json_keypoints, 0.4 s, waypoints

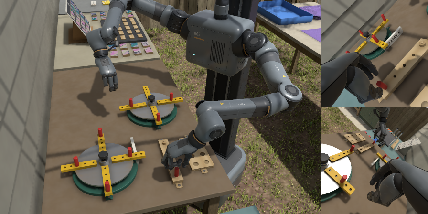R 540 -240 170, 0 0 -100, 42 91 0, 15, tips 16 31 124, 25 63 125, 6 62 125, -13 41 67. L 658 223 78, 0 0 -100, -64 77 0, 30, tips 17 -23 123, 26 -70 124, 6 -70 124, -13 -40 67. Base. Camera 1271 654 871, -62 -52 -58, -64 77 0
{"right": {"points": [539.6, -240.6, 290.0, 532.6, -256.2, 170.0, 547.5, -224.4, 170.1], "thumb": [16.3, 30.8, 124.0], "index": [24.9, 62.7, 124.5], "middle": [5.6, 62.2, 124.8], "ring": [-13.1, 40.5, 66.5]}, "left": {"points": [658.1, 222.4, 197.7, 641.7, 242.0, 77.8, 674.0, 203.3, 77.6], "thumb": [16.6, -23.4, 123.2], "index": [25.7, -70.3, 124.3], "middle": [5.6, -70.2, 124.4], "ring": [-13.1, -40.2, 66.7]}, "base": [0.0, 0.0, 0.000]}

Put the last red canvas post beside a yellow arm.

{"right": {"points": [539.8, -240.6, 289.9, 532.8, -256.2, 169.9, 547.6, -224.5, 170.0], "thumb": [16.2, 30.9, 124.0], "index": [24.8, 63.3, 124.5], "middle": [5.6, 62.1, 124.9], "ring": [-13.2, 40.5, 66.7]}, "left": {"points": [658.1, 222.9, 175.8, 645.4, 237.9, 55.8, 670.1, 208.4, 55.7], "thumb": [16.7, -28.9, 123.2], "index": [25.5, -64.9, 124.3], "middle": [5.6, -62.1, 124.4], "ring": [-13.1, -40.2, 66.8]}}
